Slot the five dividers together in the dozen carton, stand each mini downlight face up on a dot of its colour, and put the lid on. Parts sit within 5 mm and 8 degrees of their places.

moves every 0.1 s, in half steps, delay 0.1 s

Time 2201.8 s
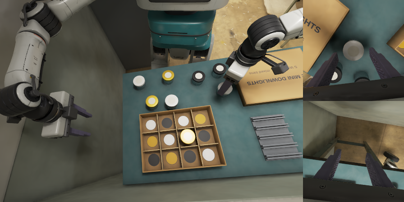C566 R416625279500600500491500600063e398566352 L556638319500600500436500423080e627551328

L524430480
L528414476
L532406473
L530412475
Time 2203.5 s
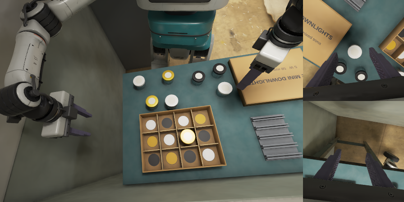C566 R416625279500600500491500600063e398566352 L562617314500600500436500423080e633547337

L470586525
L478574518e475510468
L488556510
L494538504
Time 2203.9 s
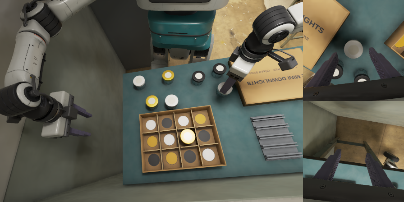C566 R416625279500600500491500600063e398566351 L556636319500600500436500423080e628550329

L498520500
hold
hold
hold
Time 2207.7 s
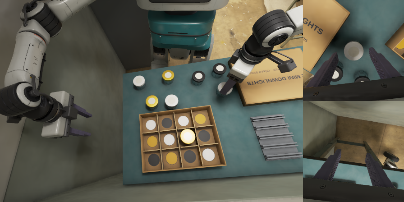C566 R416625279500600500491500600063e398566352 L557634318500600500436500423080e629550331

L532406473
L530412475
L526424480
L520444486
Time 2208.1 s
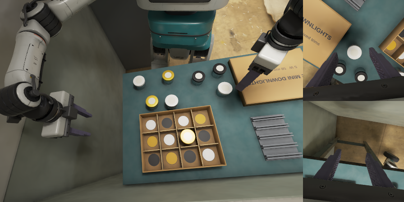C566 R416625279500600500491500600063e398566352 L563615313499600500436499423080e635548339

L512464490
L506482494
hold
hold
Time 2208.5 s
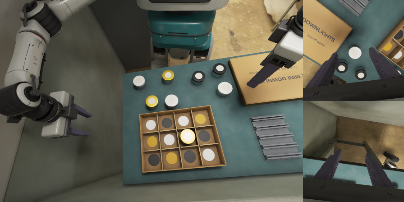C566 R416625279500600500491500600063e398566352 L566606310499600500436500423080e635547340

hold
L494516506
L486534512e494496494
L478554518
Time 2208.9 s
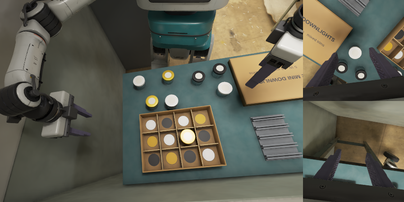C566 R416625279500600500491500600063e398566352 L565608311500600500436500423080e635547340

L470570525500500500500
L466584529
L464592529
L470586525e473506464
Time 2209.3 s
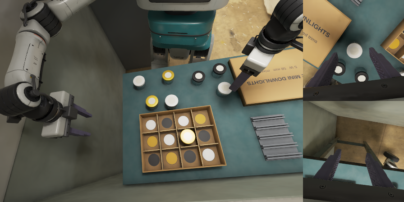C566 R416625279500600500491500600063e398566352 L559624316501600500436500423080e632547335

L478574518
L488556510
L496538504
L498520502
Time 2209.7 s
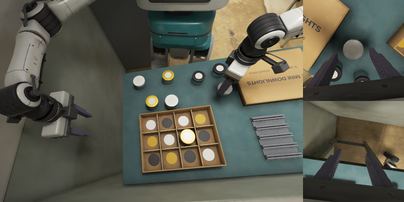C566 R416625279500600500491500600063e398566352 L555639320500600500436500423080e626550328

hold
L500500500
hold
hold
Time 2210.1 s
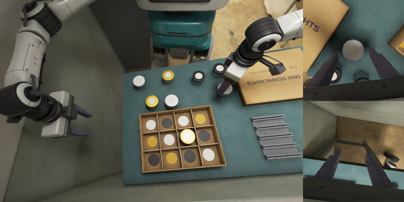C566 R416625279500600500491500600063e398566351 L555641320500600500436500423080e626551327

hold
L504484496
L510466490
L518446486
L524430482
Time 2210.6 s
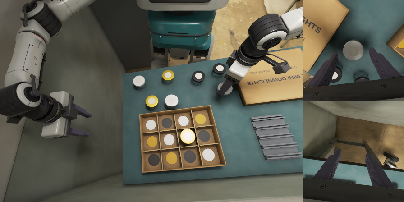C566 R416625279500600500491500600063e398566351 L556637319500600500436500423080e628550329

L530414475
L532406473e517482534
L530412475
L526426480
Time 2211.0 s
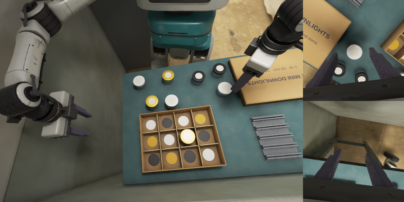C566 R416625279500600500491500600063e398566352 L562619314500600500436500423080e634548337

L520446484
L512464488
L506482496
L502494498
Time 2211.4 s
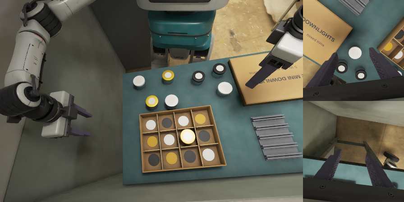C566 R416625279500600500491500600063e398566352 L566606310500600500436500423080e635546340

hold
hold
L492516506
L486534512
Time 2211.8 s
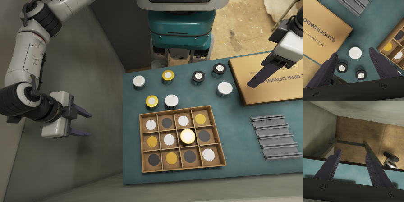C566 R416625279500600500491500600063e398566352 L566606310500600500436500423080e635546340

L478554518
L470570525e486500480
L464584529e480496472
L464592529
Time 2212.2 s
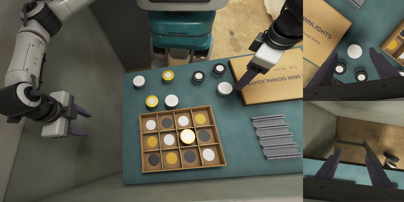C566 R416625279500600500491500600063e398566352 L561619315500600500436500423080e633547337

L472586524
L480574516
L488556510
L494538506
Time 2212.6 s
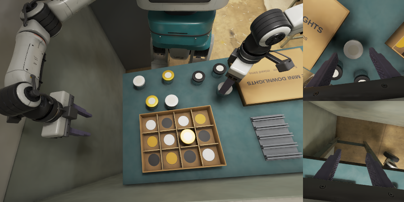C566 R416625279500600500491500600063e398566351 L555637319501600500436501423080e627549329

L498520502
hold
hold
hold
hold
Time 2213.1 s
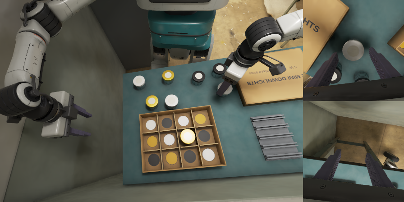C566 R416625279500600500491500600063e398566351 L555641320500600500436500423080e626551327

L504484496
L510468490
L518448484
L524430480e521484534
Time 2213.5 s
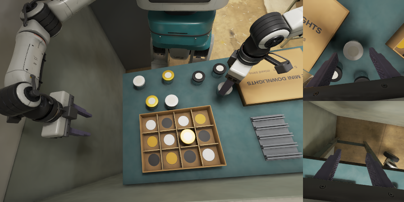C566 R416625279500600500491500600063e398566352 L556636318500600500436500423080e628550329

L530414475e523478540
L532406473e521484536
L530412477
L526426480
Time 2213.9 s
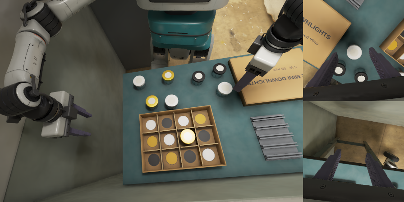C566 R416625279500600500491500600063e398566352 L563617313499600500436499423080e633547337

L518444484
L512464490
L506482496
hold
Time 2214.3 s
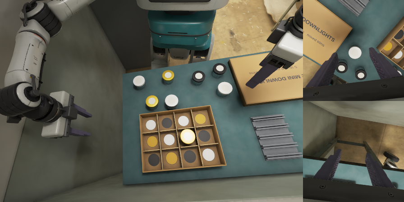C566 R416625279500600500491500600063e398566352 L566606310500600500436500423080e635546340

hold
hold
hold
L494516504
L486534510
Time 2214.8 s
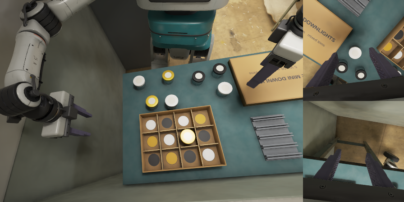C566 R416625279500600500491500600063e398566352 L566606310500600500436500423080e635546340

L478554518
L472570524e486502480
L466584529e480500472
L464590529
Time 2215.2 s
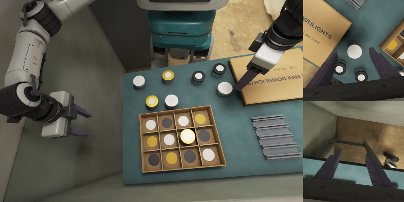C566 R416625279500600500491500600063e398566352 L561619315501600500436500423080e633546337

L470586525
L480574518
L488556510
L494538504
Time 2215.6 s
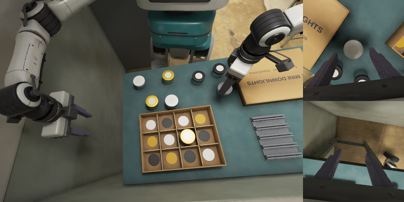C566 R416625279500600500491500600063e398566352 L555637319501600500436501423080e627549329

L498520502500500500500
hold
hold
hold
hold
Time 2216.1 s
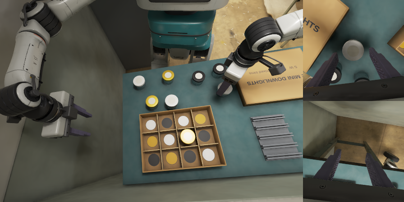C566 R416625279500600500491500600063e398566352 L555641320500600500436500423080e626551327

L506486496
L512468490
L518446484
L524430482
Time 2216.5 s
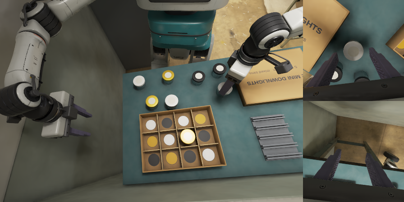C566 R416625279500600500491500600063e398566352 L557636318500600500436500423080e628550329

L528414478
L532406473
L530412475
L526424480
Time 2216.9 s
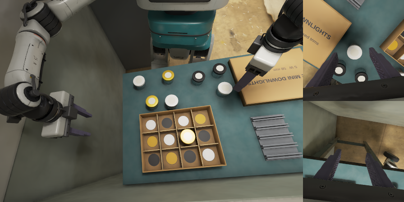C566 R416625279500600500491500600063e398566352 L563617313500600500436500423080e634548337

L518444484
L512464490
L506482494
Le500490504
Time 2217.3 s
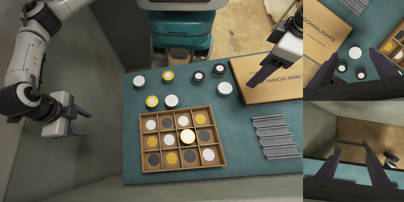C566 R416625279500600500491500600063e398566352 L566606310500600500436500423080e635547340

hold
hold
L494516506
L486534512
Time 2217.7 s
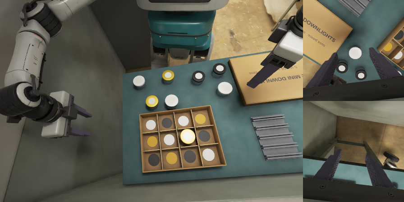C566 R416625279500600500491500600063e398566352 L566606310500600500436500423080e635546340

L478554518
L470570525
L466584529
L466592529e479508466
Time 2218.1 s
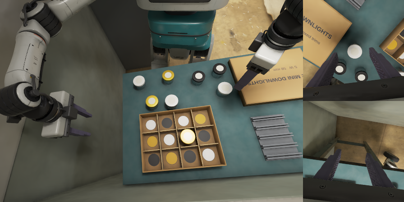C566 R416625279500600500491500600063e398566351 L561619315501600500436501423080e633547337

L470586525e475510464
L478574518e477512468
L488556510
L494538504
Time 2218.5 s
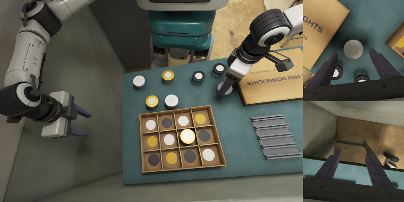C566 R416625279500600500491500600063e398566351 L555637320501600500436501423080e627549329

L498520502
hold
hold
hold
L504484496
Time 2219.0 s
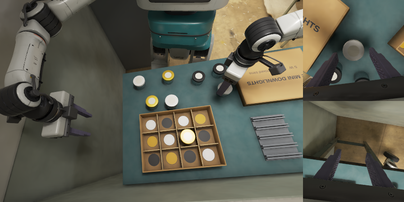C566 R416625279500600500491500600063e398566351 L555641320500600500436500423080e626551327

L510466490
L518446484
L524430480
L530414475
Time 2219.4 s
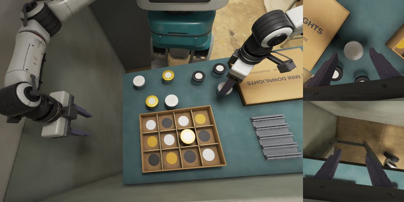C566 R416625279500600500491500600063e398566352 L557634318500600500436500423080e629550331

L532406473500500500500e523484538
L530412477e515482530
L526426480
L520446484
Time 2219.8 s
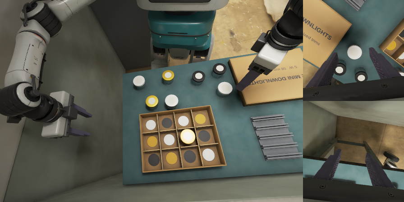C566 R416625279500600500491500600063e398566352 L563615313499600500436499423080e634548339

L512464490
L506482496
L502494498
hold
